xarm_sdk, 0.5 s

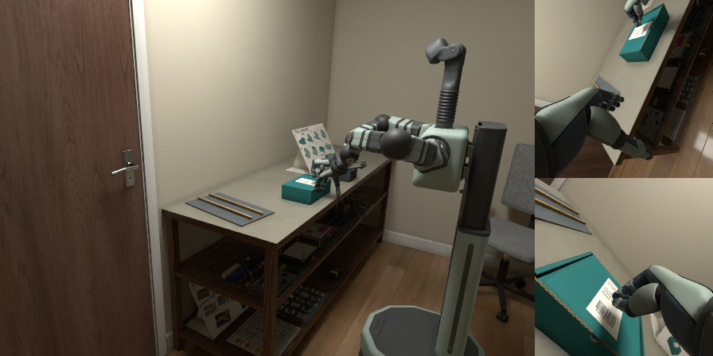R 607 -96 899, 37 -1 -93, 93 -2 37, 0, tips 11 32 103, 18 40 105, 4 41 105, -10 42 102. L 407 252 947, -1 0 -100, -90 43 1, 81, tips 12 11 103, 18 -89 104, 3 -89 105, -11 -90 102. Base. Camera -21 1562 1413, 45 -84 -29, -88 -48 2
right.set_servo_cartesian([606.8, -95.5, 899.2, 158.5, 0.0, 88.8])
right.set_gripper_position(0)
right.move_thumb(11.4, 32.4, 103.4)
right.move_index(17.7, 39.8, 104.6)
right.move_middle(3.6, 40.9, 104.6)
right.move_ring(-10.2, 41.8, 101.9)
left.set_servo_cartesian([407.4, 252.5, 946.7, 179.5, -0.3, -115.3])
left.set_gripper_position(850)
left.move_thumb(12.5, 10.8, 102.9)
left.move_index(17.6, -88.9, 104.3)
left.move_middle(2.9, -89.3, 105.4)
left.move_ring(-10.8, -89.7, 102.5)
base.move(0.0, 0.0, 0.0)

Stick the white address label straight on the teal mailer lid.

right.set_servo_cartesian([646.3, -106.3, 870.1, 177.5, -0.2, 86.6])
right.move_thumb(11.6, 35.8, 102.3)
right.move_index(17.8, 40.3, 105.0)
right.move_ring(-10.2, 42.5, 101.6)
left.set_servo_cartesian([407.9, 252.4, 946.3, 179.4, -0.4, -115.3])
left.move_thumb(12.5, 10.9, 102.9)
left.move_index(17.5, -88.2, 104.3)
left.move_middle(3.0, -89.5, 105.4)
left.move_ring(-10.7, -89.7, 102.5)
base.move(0.1, 0.0, 0.0)
